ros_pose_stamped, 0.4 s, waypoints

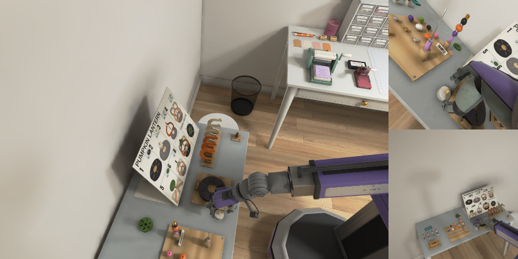R 666 -53 53, 1 -1 -100, 100 -8 1, 52, tips 15 14 122, 24 81 123, 6 81 123, -9 32 79, -18 32 70. Base. Camera 803 346 1070, -5 -62 -78, -100 7 1
pose: {position: {x: 0.6658, y: -0.0534, z: 0.0529}, orientation: {x: 0.735, y: 0.678, z: 0.000, w: 0.004}}
gripper: {position: 0.0517}
thumb: {thumb_x: 0.0152, thumb_y: 0.0144, thumb_z: 0.1220}
index: {index_x: 0.0237, index_y: 0.0810, index_z: 0.1231}
middle: {middle_x: 0.0061, middle_y: 0.0812, middle_z: 0.1228}
ring: {ring_x: -0.0085, ring_y: 0.0315, ring_z: 0.0786}
little: {little_x: -0.0181, little_y: 0.0322, little_z: 0.0704}
base: {forward: 0.0000, left: 0.0000, turn_left: 0.000}

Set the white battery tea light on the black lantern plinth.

pose: {position: {x: 0.6682, y: -0.0546, z: 0.0194}, orientation: {x: 0.735, y: 0.678, z: -0.002, w: -0.004}}
gripper: {position: 0.0514}
thumb: {thumb_x: 0.0153, thumb_y: 0.0146, thumb_z: 0.1220}
index: {index_x: 0.0237, index_y: 0.0805, index_z: 0.1231}
middle: {middle_x: 0.0061, middle_y: 0.0807, middle_z: 0.1227}
ring: {ring_x: -0.0085, ring_y: 0.0314, ring_z: 0.0781}
little: {little_x: -0.0179, little_y: 0.0324, little_z: 0.0710}
